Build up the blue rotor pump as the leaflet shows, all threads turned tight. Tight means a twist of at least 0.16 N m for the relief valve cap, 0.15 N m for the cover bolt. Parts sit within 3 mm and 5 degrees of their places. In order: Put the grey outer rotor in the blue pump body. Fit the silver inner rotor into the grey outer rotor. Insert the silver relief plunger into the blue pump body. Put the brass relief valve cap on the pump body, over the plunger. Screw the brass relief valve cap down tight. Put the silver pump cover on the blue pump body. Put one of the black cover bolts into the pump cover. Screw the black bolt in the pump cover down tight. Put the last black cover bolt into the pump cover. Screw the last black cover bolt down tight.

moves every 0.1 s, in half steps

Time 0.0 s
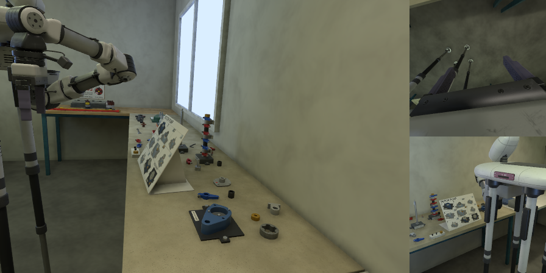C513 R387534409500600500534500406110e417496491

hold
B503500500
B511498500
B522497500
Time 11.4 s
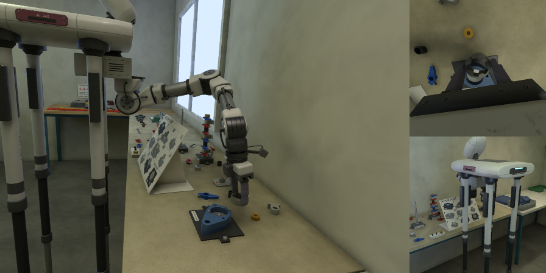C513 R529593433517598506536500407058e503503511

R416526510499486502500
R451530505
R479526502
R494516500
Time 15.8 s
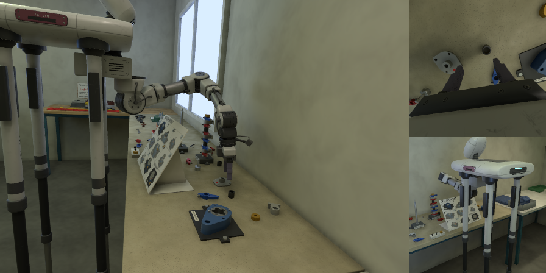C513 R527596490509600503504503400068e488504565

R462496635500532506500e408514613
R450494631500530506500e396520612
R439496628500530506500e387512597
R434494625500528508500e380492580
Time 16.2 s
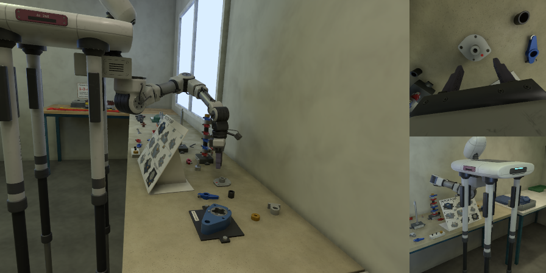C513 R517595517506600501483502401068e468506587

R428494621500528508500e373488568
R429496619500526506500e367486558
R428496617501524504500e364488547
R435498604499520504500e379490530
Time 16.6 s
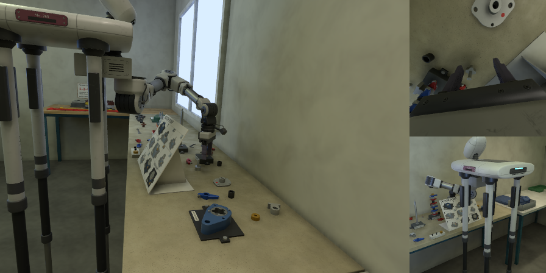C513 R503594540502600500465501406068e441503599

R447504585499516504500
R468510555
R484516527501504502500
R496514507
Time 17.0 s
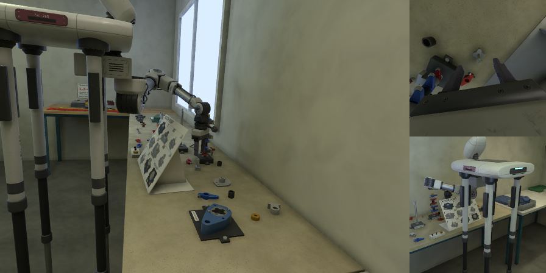C513 R495595552501600499458500409068e427504602

R500508500
hold
hold
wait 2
R499516496500500500472
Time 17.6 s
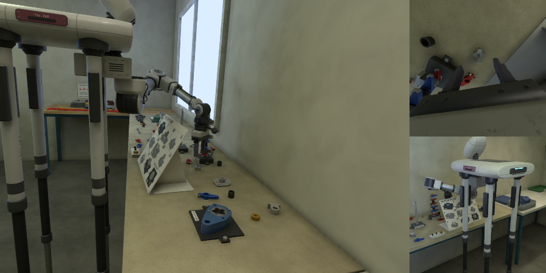C513 R495596553500600500458500409068e428504602

R498532493
R498544493
R499546498
R500538500e514516502
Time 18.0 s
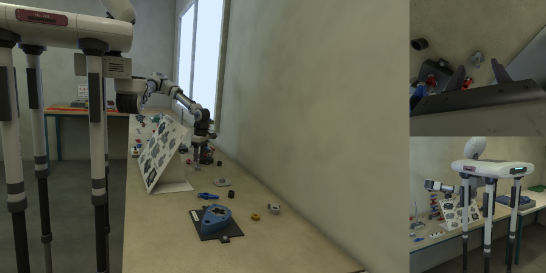C513 R495604551500600500458500409053e430509603

R500524500e511506499
R499510502e504502499
hold
hold
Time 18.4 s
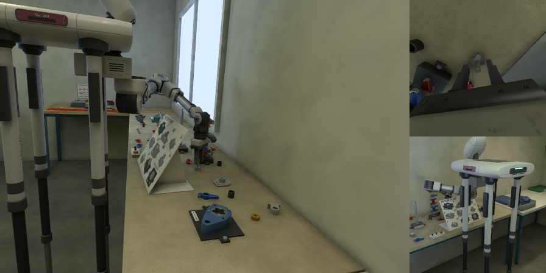C513 R495607552500600500458500409040e431510603

hold
hold
R500500500500500500460
hold
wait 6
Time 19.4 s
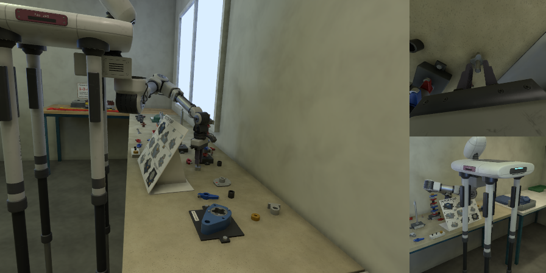C513 R495607552500600500458500409017e431510603

hold
hold
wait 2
R501490498
R501472498
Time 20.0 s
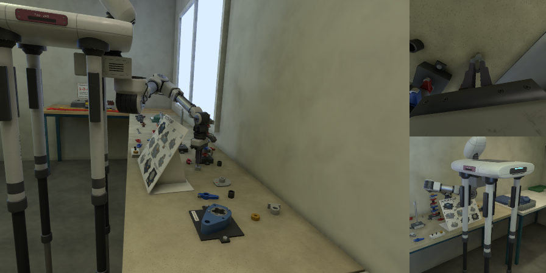C513 R495607551500600500458500409011e431510603

R505450489500498500500
R514430473
R527428441500496500500e546460478
R541440408500494500500e581488477
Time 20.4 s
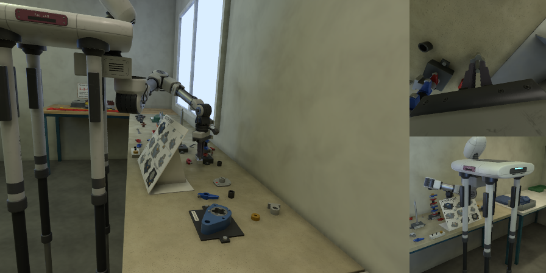C513 R497595546500600500460500408011e434503601

R552458382500492500500e616520471
R557476373500492500500e632528460
R557488371500490500500e637514441
R556496368500490500500e633508427
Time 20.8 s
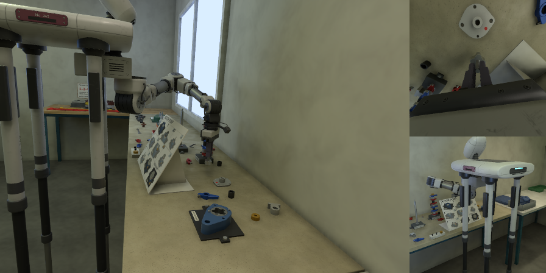C513 R508589522500600500465500406011e458506593

R555498366498490499500e626510415
R550500367498490499500e616510406
R542498364499490498500e603504400
R535498362501490498500e594508394
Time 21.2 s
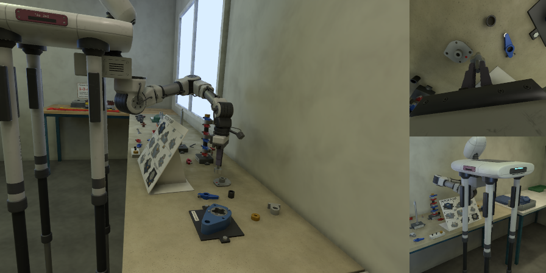C513 R518589495499600500472500404011e482508574

R523498359501490498500e585512389
R511498358500490500500e574510386
R498500358498490499500e562508383
R488500359498490499500e551504379
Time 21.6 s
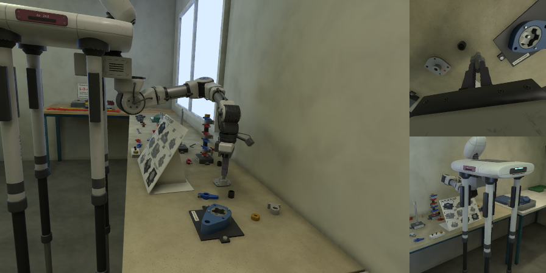C513 R521589471499600501478501402011e498510551

R481500362498492499500
R481502362500492500500
R483508377500494500500
R486520403498494499500e515518411
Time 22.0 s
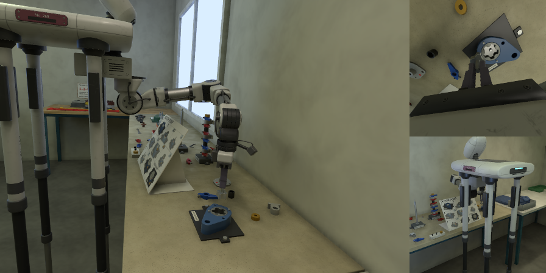C513 R518590440499600501485501401011e505513527

R490524439e507510440
R497522474e504512472
R499516496e502510492
R501508502500500500500
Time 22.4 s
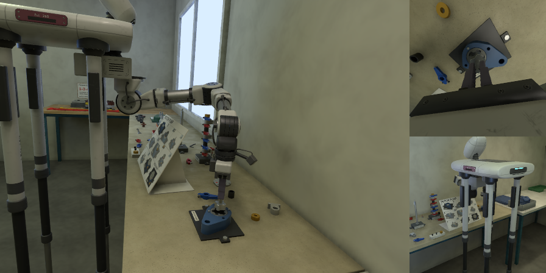C513 R517594432500600500486500401011e506515519

hold
hold
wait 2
R500500500
R499504502
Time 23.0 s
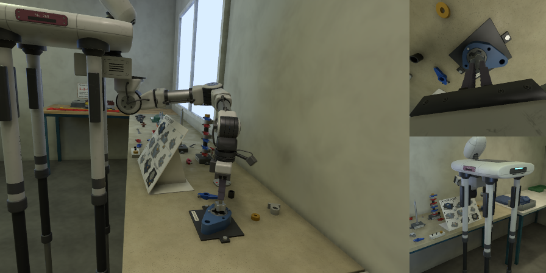C513 R517595432500600500486500401011e506515519

R499510502
R499512502500502500500
R500512500
R498510499
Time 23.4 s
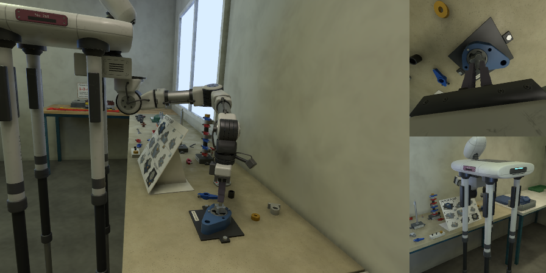C513 R517597433500600500485500401011e506517519

R498510499
R500510500
R500512500
R500512500
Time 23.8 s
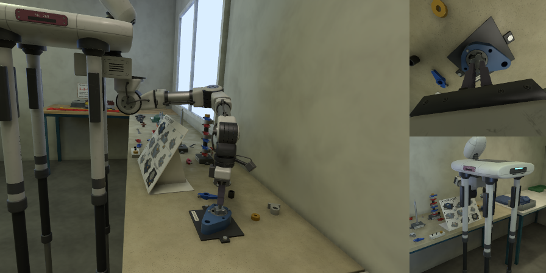C513 R517599433500600500485500401011e507518519

R500512500
R500510500
R500510500
R500510500
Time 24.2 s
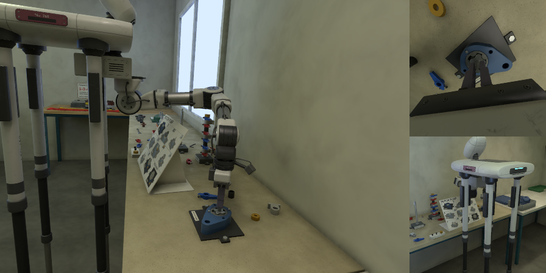C513 R517602433500600500485500401011e507520519

R500508500
hold
hold
R500502500500500500529
hold
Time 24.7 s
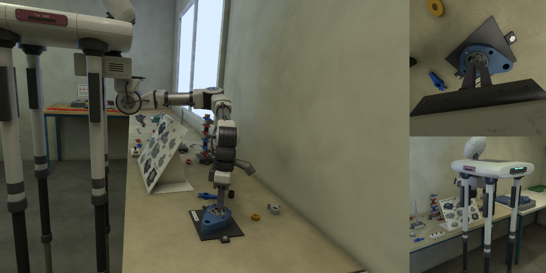C513 R517602433500600500485500401012e507520518

hold
hold
hold
hold
R500490500
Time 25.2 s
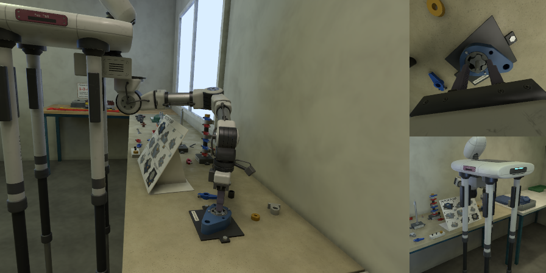C513 R517603433500600500485500401040e507520518

R500472500e498478501
R501454504
R502442509501498498500
R503440532500496500500
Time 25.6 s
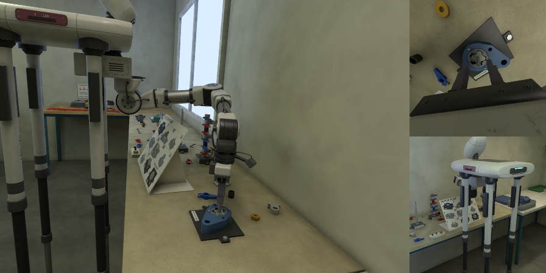C513 R517595433500600500486500401040e506515520

R508436567500494500500e485458568
R513436601500492500500e477454597
R514438620500492500500e466456613
R515446631500492500500e458464621
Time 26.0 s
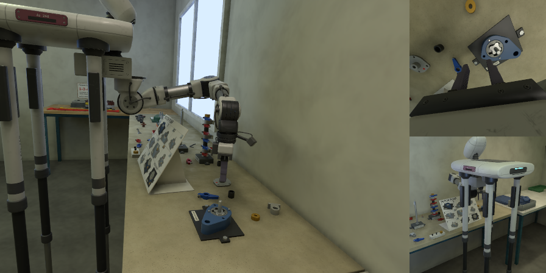C513 R519582451501600500490500400040e502507537

R516452635502490501500e447468620
R517454638501490502500e440472616
R515456637501488502500e432474610
R513456637500488500500e432504608
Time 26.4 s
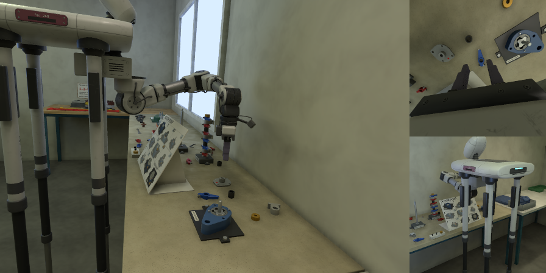C513 R521574474500600500496500400040e490501561

R511456636500488500500e429520605
R511456638500488500500e423514595
R508456640502488501500e417496580
R505454638502488501500e413492571
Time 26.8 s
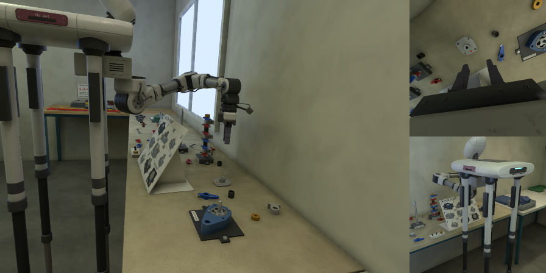C513 R524565502501600499505499400040e474503581

R503454636502488501500e412490562
R503456638500486500500e412490554
R501456637500486500500e417492545
R499454637500486500500e421494538
